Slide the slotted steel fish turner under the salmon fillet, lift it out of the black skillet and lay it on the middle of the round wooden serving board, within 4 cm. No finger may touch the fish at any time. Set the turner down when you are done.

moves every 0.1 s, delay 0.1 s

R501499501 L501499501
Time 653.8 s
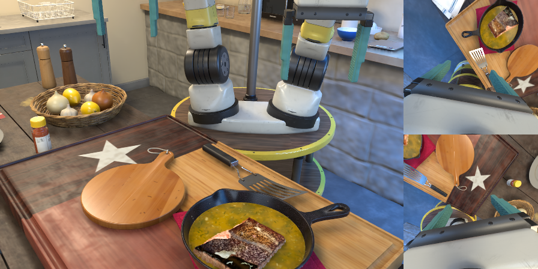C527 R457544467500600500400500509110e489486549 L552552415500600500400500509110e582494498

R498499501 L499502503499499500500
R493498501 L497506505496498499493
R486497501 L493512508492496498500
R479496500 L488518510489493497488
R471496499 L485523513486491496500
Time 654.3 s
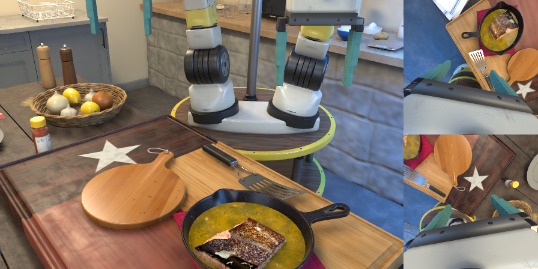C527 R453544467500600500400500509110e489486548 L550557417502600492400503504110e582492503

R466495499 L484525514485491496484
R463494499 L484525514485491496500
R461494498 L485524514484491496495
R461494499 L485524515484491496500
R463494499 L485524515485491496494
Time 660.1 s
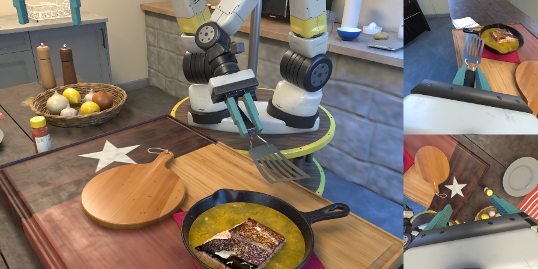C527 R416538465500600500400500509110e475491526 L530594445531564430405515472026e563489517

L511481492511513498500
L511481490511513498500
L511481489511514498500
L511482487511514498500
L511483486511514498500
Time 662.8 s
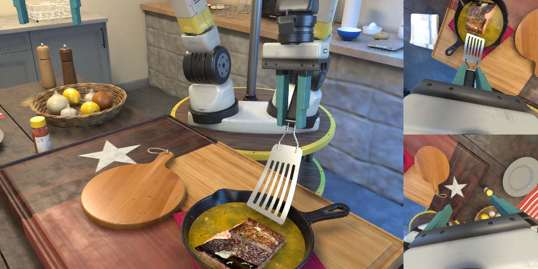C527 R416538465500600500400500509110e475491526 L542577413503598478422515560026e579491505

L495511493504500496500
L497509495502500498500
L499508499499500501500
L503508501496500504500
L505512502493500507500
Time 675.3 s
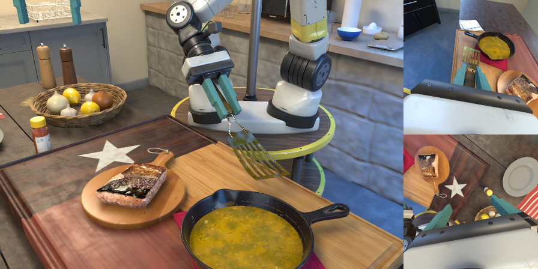C527 R416538465500600500400500509110e475491526 L517586445543562434414505449026e560494505

L508534497491494498500
L505530499495497499500
L503527500498499500500
L502525501
L501523501
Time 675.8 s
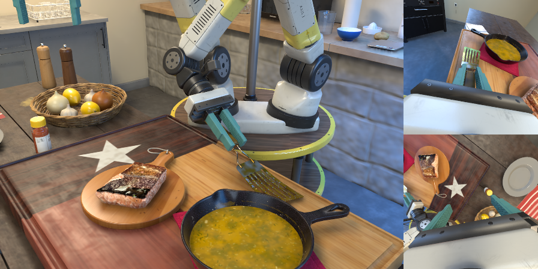C527 R416538465500600500400500509110e475491526 L521605443551551431419500441026e542504494

L501523502
L501519501502500501500
L501515501
L501509501500500500500
L501505501499500499500
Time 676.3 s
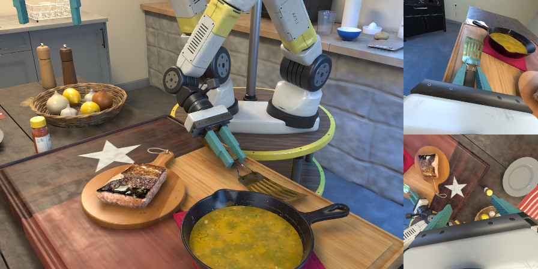C527 R416538465500600500400500509110e475491526 L521614443551550430419500441027e537509491

L501502502499500499500
L501501501499500499500
L501500501
hold
hold
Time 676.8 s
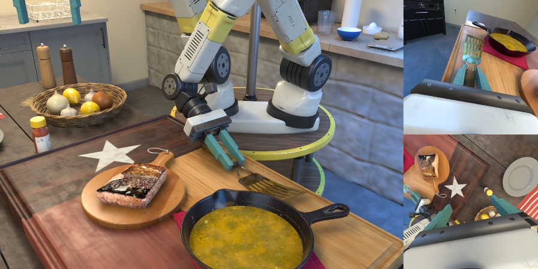C527 R416538465500600500400500509110e475491526 L521616443553546429419501441026e534511491

L501500501500500501536
hold
hold
hold
hold
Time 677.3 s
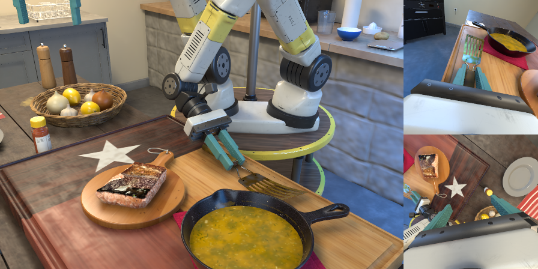C527 R416538465500600500400500509110e475491526 L521616443552547429419500441037e534511491

hold
hold
hold
L501497501
L501493501
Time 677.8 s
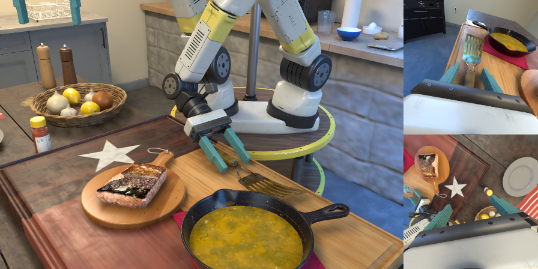C527 R416538465500600500400500509110e475491526 L521616443552547429419500441062e534511491

L501485501
L501477502
L499470504
L497464507
L495462509
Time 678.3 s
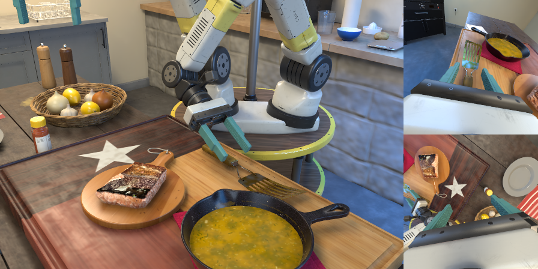C527 R416538465500600500400500509110e475491526 L520606444552547429419500441062e540505495

L494463511
L494470510
L496479507
L499488504
hold
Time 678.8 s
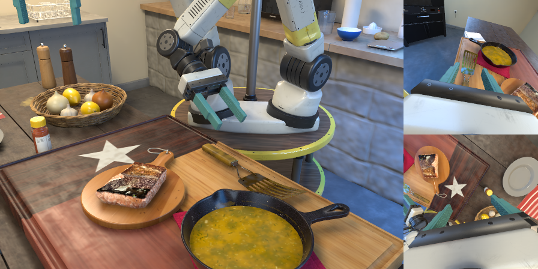C527 R416538465500600500400500509110e475491526 L517589448552547429419500441062e547498503

L501499501500500500500
hold
hold
hold
hold
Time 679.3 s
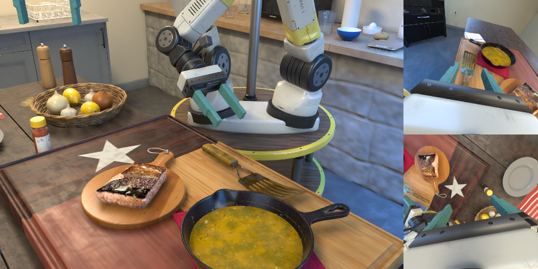C527 R416538465500600500400500509110e475491526 L517588449552547429419500441062e547498503

hold
hold
L501499501
hold
hold
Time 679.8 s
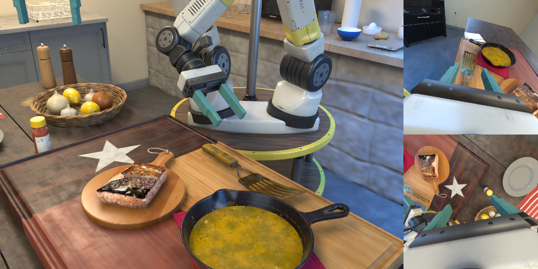C527 R416538465500600500400500509110e475491526 L517588449552547429419500441062e547498503

hold
hold
hold
hold
hold
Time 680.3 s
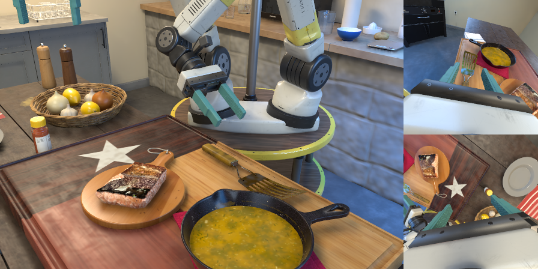C527 R416538465500600500400500509110e475491526 L517588449552547429419500441062e547498503

done
